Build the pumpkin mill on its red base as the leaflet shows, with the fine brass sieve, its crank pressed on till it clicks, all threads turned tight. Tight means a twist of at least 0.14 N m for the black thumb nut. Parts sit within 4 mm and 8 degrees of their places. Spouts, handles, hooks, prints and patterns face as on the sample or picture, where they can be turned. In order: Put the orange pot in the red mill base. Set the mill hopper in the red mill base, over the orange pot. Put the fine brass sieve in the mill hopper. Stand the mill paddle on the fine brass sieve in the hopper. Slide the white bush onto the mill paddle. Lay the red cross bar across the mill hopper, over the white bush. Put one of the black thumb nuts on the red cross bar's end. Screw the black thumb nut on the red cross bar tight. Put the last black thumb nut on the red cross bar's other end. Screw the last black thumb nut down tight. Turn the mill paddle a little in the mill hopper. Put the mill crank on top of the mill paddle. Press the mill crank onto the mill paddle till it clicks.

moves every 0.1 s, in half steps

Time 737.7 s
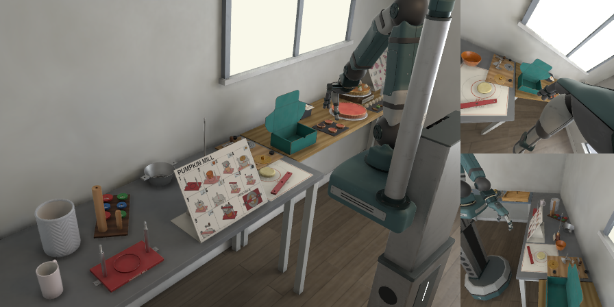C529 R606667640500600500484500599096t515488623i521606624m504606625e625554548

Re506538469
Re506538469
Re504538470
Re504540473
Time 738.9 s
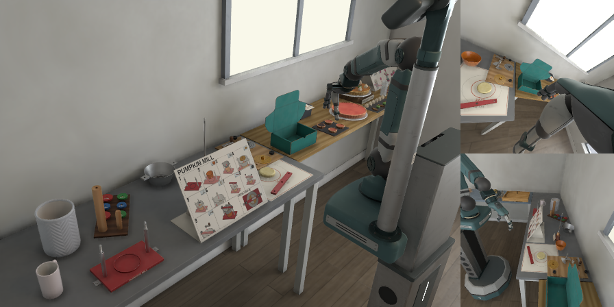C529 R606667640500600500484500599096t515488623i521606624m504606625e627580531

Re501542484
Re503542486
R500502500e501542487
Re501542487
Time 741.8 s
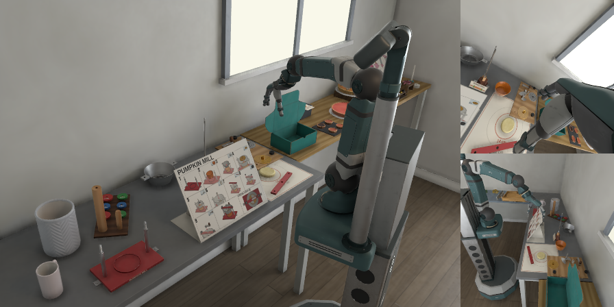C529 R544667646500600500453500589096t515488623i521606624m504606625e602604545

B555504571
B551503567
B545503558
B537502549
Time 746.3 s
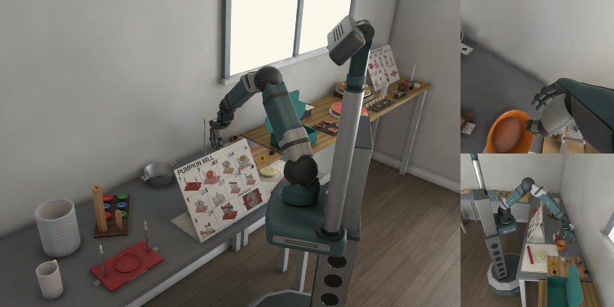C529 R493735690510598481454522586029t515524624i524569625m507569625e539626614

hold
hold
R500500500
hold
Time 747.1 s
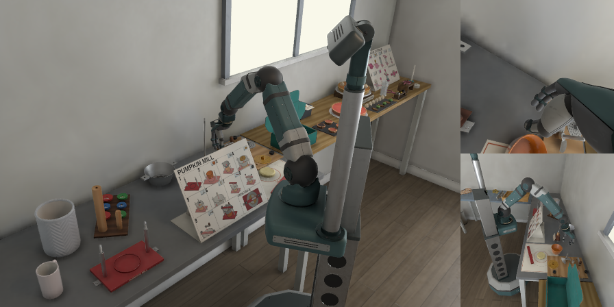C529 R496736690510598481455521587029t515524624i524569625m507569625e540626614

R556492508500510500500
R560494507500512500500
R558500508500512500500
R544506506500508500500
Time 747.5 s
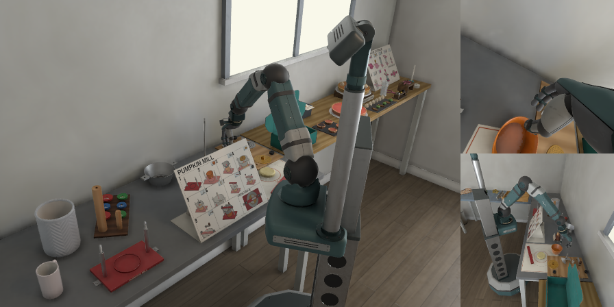C529 R508735692508598480463521590029t515524624i524569625m507569625e545623613

R525508506500504498500
R513506504
hold
R502500500500500500500
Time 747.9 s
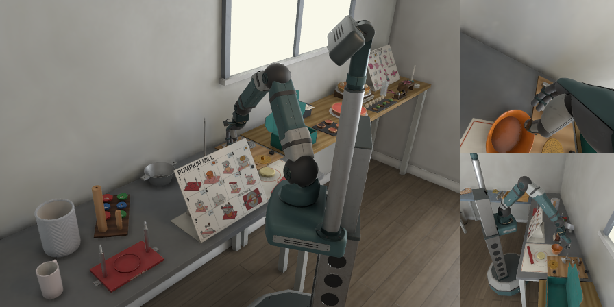C529 R511736693508598480464522591029t515524624i524569625m507569625e546624614

hold
R500502500
R500512500
R498524498
R498534498
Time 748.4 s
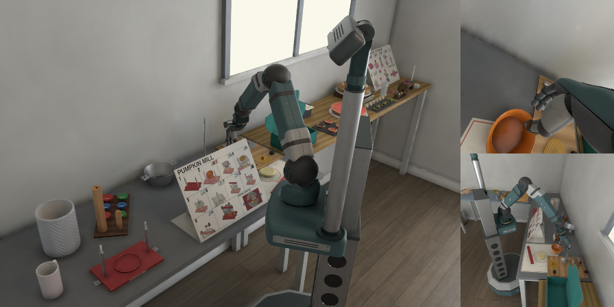C529 R511739692508598480464522591029t515524624i524569625m507569625e546625615

R500540498
R500538500
R500532500
R500526500
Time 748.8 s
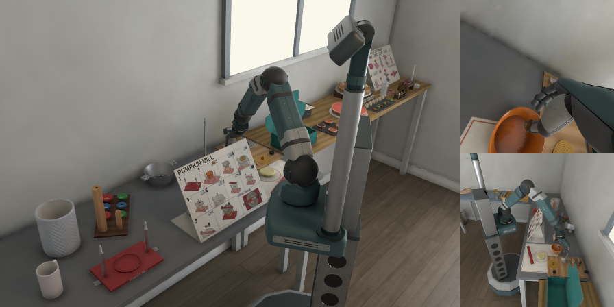C529 R511747692508598480464522591029t515524624i524569625m507569625e544628619

R500524500
R500514500
hold
hold
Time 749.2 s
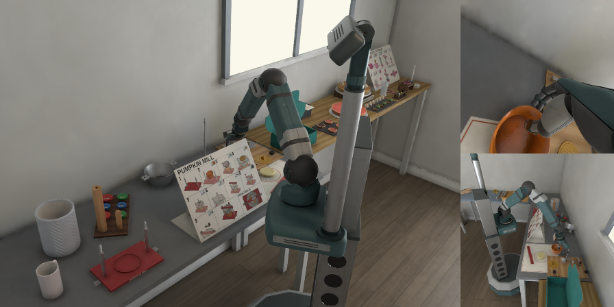C529 R511750692508598480464522591029t515524624i524569625m507569625e544630620

hold
Rt500504500i500496500m500495500
hold
Rt500504500i500495500m500495500
Rt500504500i500495500m500495500
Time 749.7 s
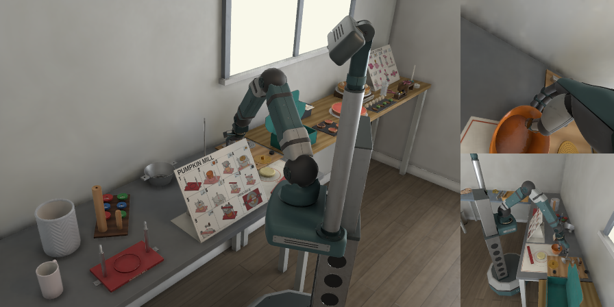C529 R511750692508598480464522591022t515528624i524565625m507564625e544630620

Ri500495500m500495500
Rt500503500i500495500m500495500
Rt500503500i500495500m500494500
Rt500504500i500495500m500494500
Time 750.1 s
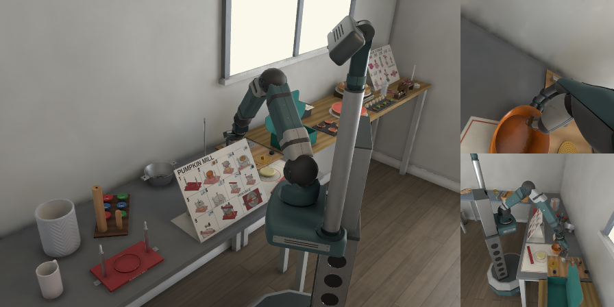C529 R511750692508598480464522591012t515531624i524560625m507558626e544630620

Ri500495500m500494500
Rt500504500i500495500m500494500
Rt500504500i500495500m500499499
Rt500504500i500495500
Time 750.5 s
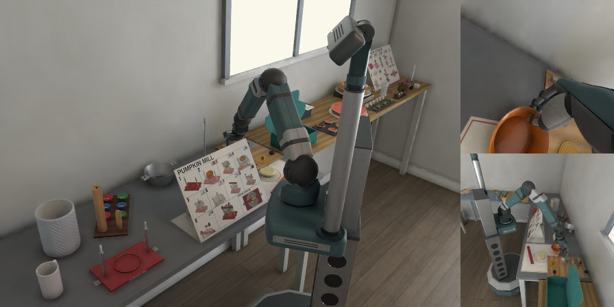C529 R511750692508598480464522591002t516536624i524554626m507552626e544630620

Rt499504500
Rt501513495i498493497m499492497
R500498500t503527487i496487493m498484493
R500488500t506537478i494481489m498480488
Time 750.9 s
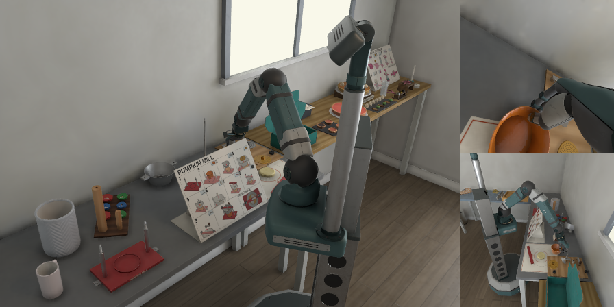C529 R511750692508598480464522591000t515539624i524550625m507551625e544630620

R500472500i495482490m498481489
R500450500t505537479i494482491
R500430500
R500408500i495481490
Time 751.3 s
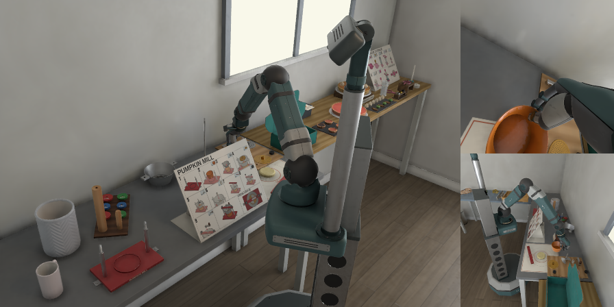C529 R511740692508598480464521591000t515540623i524550625m506550625e545625615

R500394500
R500388500
R500386500
R500386502
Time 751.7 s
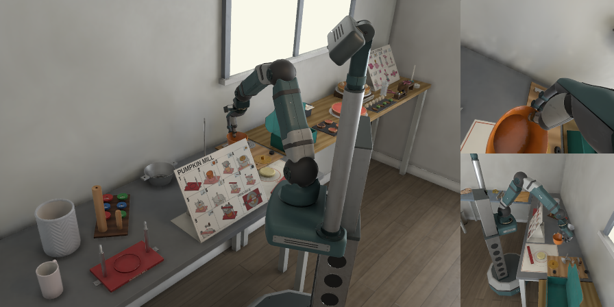C529 R511717692508598480464521591000t515539623i524550625m506550625e549617605

R500388500
R497388496m498481488
R496390489
R490398469498496500500
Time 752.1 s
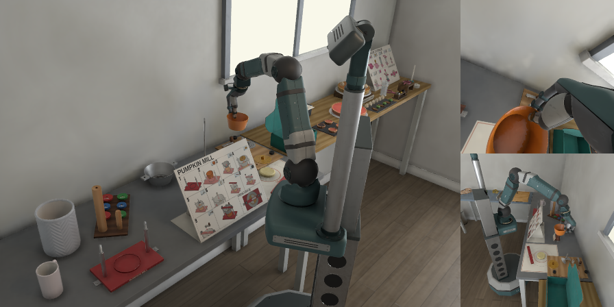C529 R511692691508598480464521591000t515539623i524550625m506550625e552612597

R484410446498492498500
R478432423500488500500
R473456405500486500500
R469480396498484500500
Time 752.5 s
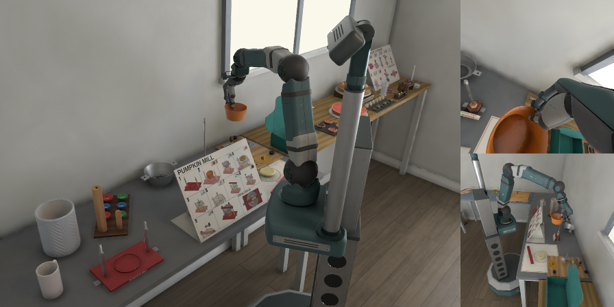C529 R507677676509598481457521588000t515539623i524550625m507550625e556607583

R466494392498482498500
R466500390498480498500
R466500390498480500500
R464500391498478500500i495483491m497481487
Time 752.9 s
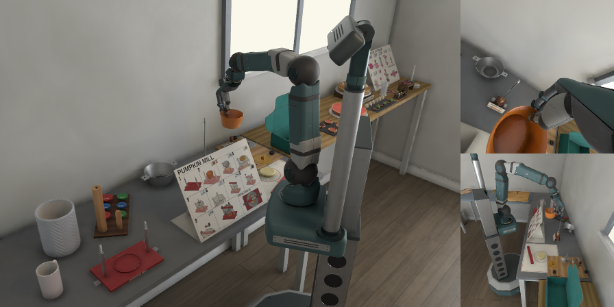C529 R501677653512598483445521581000t515539623i524550625m507550625e562604569

R464502389498476500500
R463502387498474500500
R463500387498472500500
R459500387498472500500
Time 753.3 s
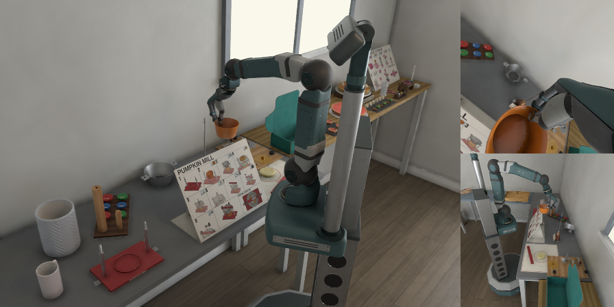C529 R494676630515598486430521569000t515539623i523550625m507550625e570604558

R455502388498470500500
R451502389498468498500
R447500388498466498500
R444500390498466500500
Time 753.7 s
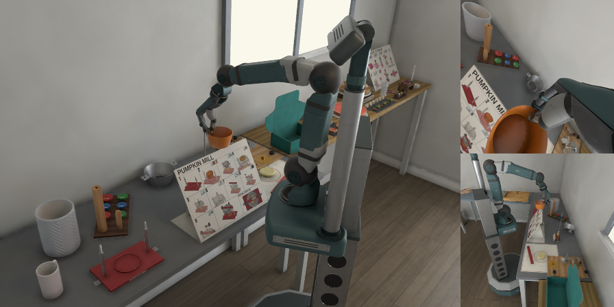C529 R485677608519598489416522550000t515539623i523550625m507550625e576604556

R440500391498466500500
R436502394498466500500
R432502394498466500500
R431502397498468500500
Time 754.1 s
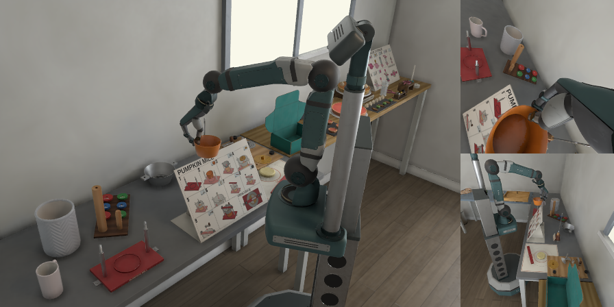C529 R473677587521598494406522528000t515539623i523550625m507550625e573604560

R427500399498470500500
R423500402498474500500t505536479m497480486
R422502404498476500500
R420502407498476500500
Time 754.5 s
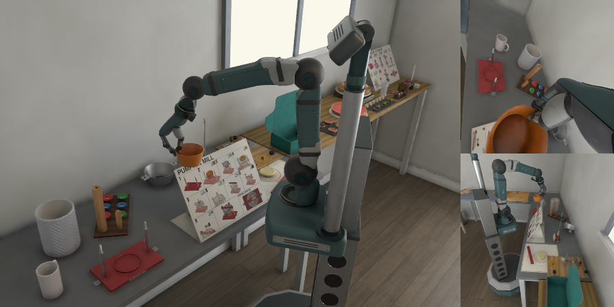C529 R457676568522597498403522508000t515539623i523550625m506550625e561603563

R420502409498478502500
R420502409498480502500
R420502409498482500500
R421502411498484500500
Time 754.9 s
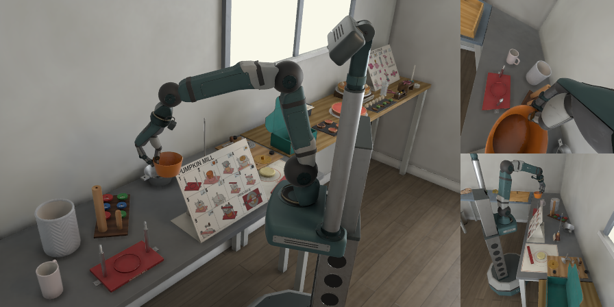C529 R441676550522598502403522493000t515539623i523550625m506550625e545606561

R421502411500484500500
R423502410500484500500
R421506413498486502500
R424520416498488502500
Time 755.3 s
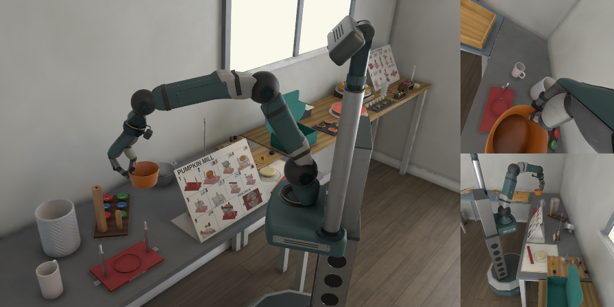C529 R424677532522598504404522482000t515539623i523550625m506550625e527613555

R429536421500490500500
R439562432500492500500
R454586447500494500500
R474602468498496502500
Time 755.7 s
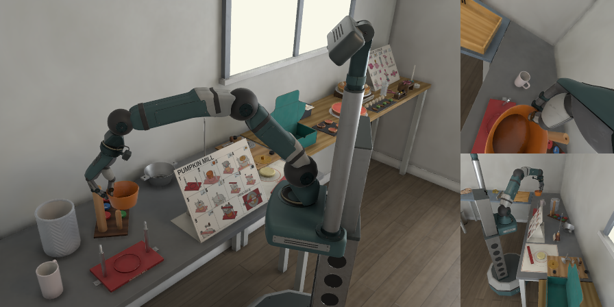C529 R411689519522597506406523476000t515539623i523550625m506550625e512624548

R487610486
R495614495
R500616498500500500500
R500614500t504536480i496483492m497479486
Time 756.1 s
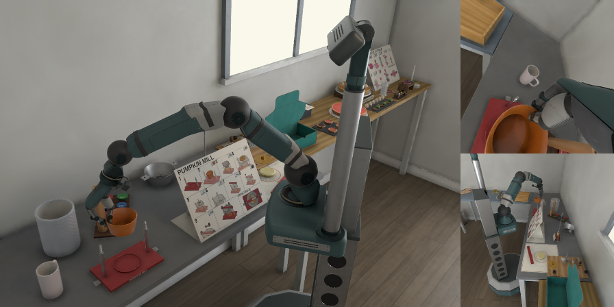C529 R409713516521598505406522475000t515539623i523550625m506550625e507630546

R500610502
R500604502
R502594500
R502568500
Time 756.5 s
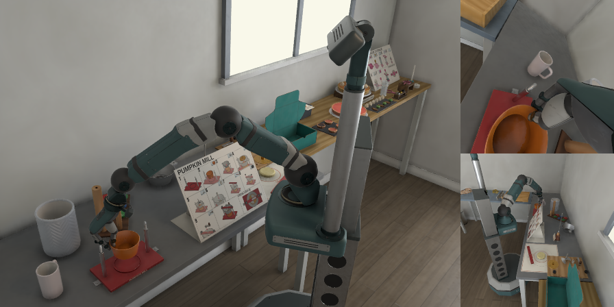C529 R409735517521598505406522475000t515539623i523550625m506550625e501637545

R502544500
R500520502
hold
hold
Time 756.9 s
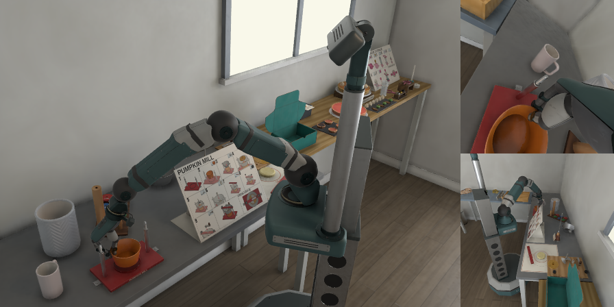C529 R409742517521598505406521475000t515539623i523550625m506550625e499640544

hold
hold
R498510502500500498500
R497522505
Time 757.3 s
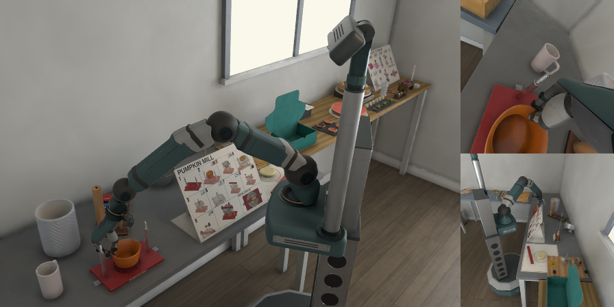C529 R409743517521598506406522475000t515539623i523550625m506550625e498640544

R497526505500500498500
R500522502i496484492m497479485
R500510502500500498500
hold
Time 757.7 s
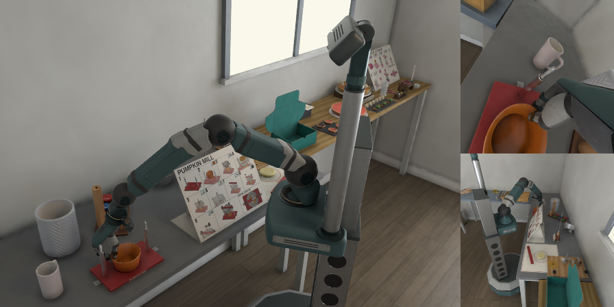C529 R409747518522597506406523475000t516540623i521551625m506549625e497643544

R500500500t503535480i497482491
R502500500500500500500
hold
Ri496484492
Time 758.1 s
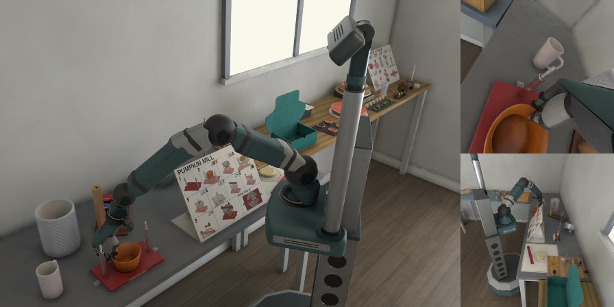C529 R409747518522597506406523475000t515539623i524551625m506549625e497643544

R498500502
R499500504
R499500504500502500500
hold
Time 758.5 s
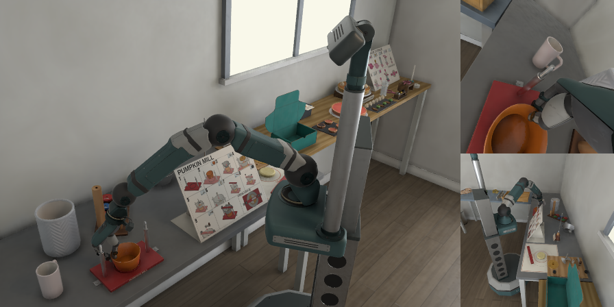C529 R409747518522597505406522476000t515539623i523551625m506549625e496643544

hold
hold
Rt501519492i498492496m499489493
Rt501500500i500499500m500499500
Rt500498500i500502500m501502500
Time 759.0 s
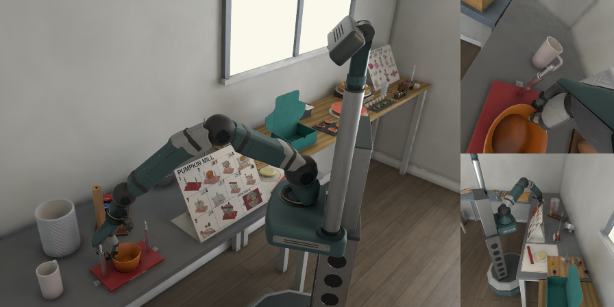C529 R409747518522597505406522476000t515537624i523552626m505549625e496643544

Rt500496500i500504500m501504500
Rt500491500i501513501m501514500
Rt500482500i500519500m500521500
Rt500487501i500515500m501517501
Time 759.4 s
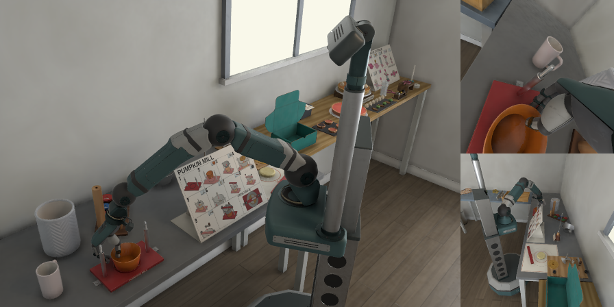C529 R409747518522597505406523476018t515529624i524562626m506562625e496643544

Rt500494500i500508499
Rm500502500
hold
R500492500
R500476500
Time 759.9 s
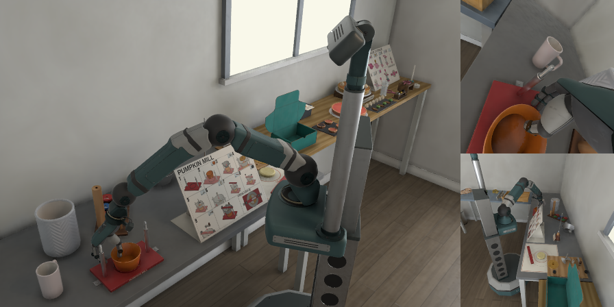C529 R409747518522597505406523476032t515523624i524570625m506570625e497643545

R500458502
R502444502
R505440515498508498500
R509444539493524495500
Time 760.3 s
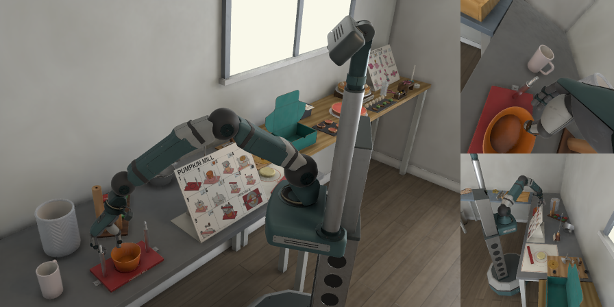C529 R409736519522597504405523478032t515523624i524570625m506570625e500637546

R516458568490540492500
R521476592486554488500
R525492605484562489500
R526500611484566489500
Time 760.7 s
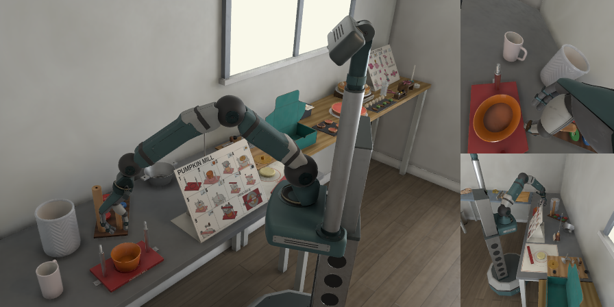C529 R413730534527596488404528507032t515523624i524570625m506570625e505630554

R527502613484568489500
R529502613486568488500
R530502612486568490500
R530500610486568492500
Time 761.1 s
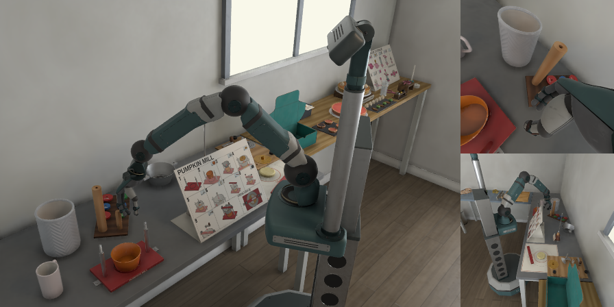C529 R420730559520590461425539553032t515523624i524570625m506570625e509626564

R530500610486568492500
R530502610486568492500
R532502608488568492500
R532502608488568492500
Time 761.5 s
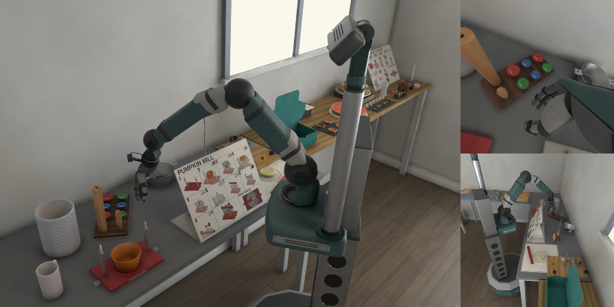C529 R425730581500585447462550578032t515523624i524570625m506570625e512624573

R532502608489568494500
R532502608489568494500
R533500606489568494500
R533500604489568494500
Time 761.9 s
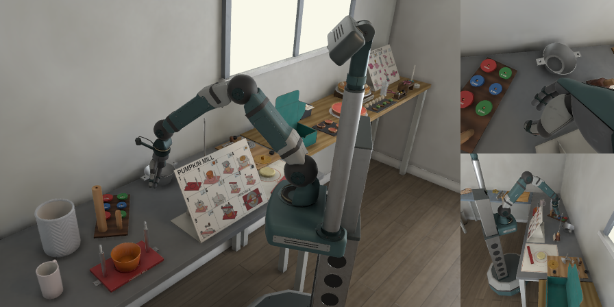C529 R431730604476580446507557582032t515523624i524570625m506570625e515623582

R533502604491568494500
R533502604491568496500
R531500602491568496500
R530500600491566494500
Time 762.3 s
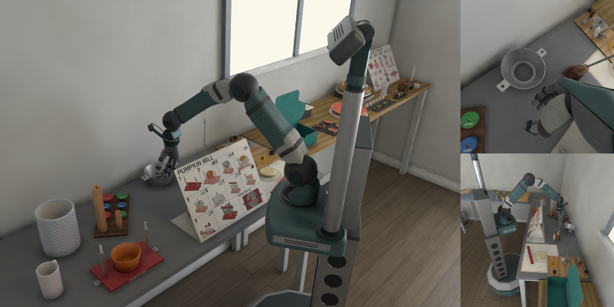C529 R438730627454578459548561562032t515523624i524570625m506570625e516625591

R530502598493566493500
R530502596493564495500
R525504585495556495500
R521508571495548495500
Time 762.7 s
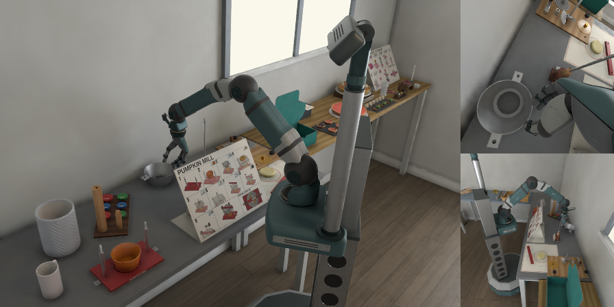C529 R443731648442579479573561530032t515523624i524570625m506570625e516630600

R513510550497534496500
R508512531498522498500
R505512515500512500500
R501506506
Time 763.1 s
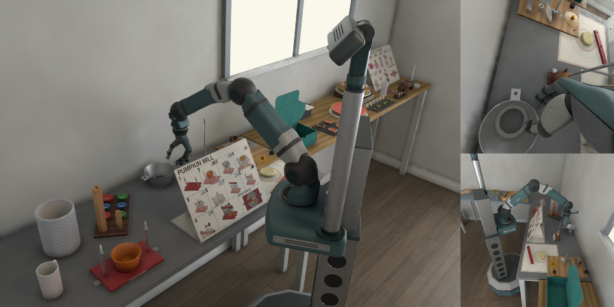C529 R445733656441580489578560515032t515523624i524570625m506570625e516634604

R500502500500500500500
hold
hold
R498516500500498500500
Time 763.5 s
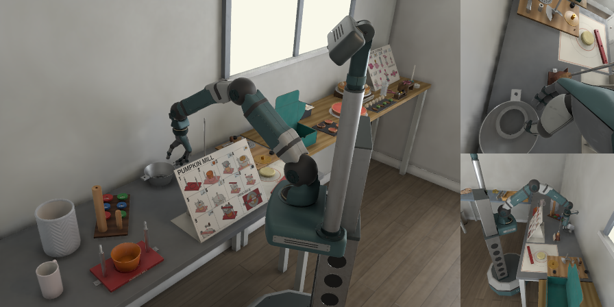C529 R445734656441580489578560515032t515523624i524570625m506570625e516634604

R498532500
R498540500
R500538500
R500536500
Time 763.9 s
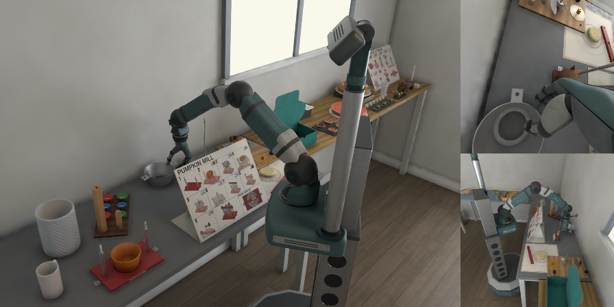C529 R445742656441580489578560515032t515523624i524570625m506570625e513637606

R500536500
R500532500
R502526500
R500516500
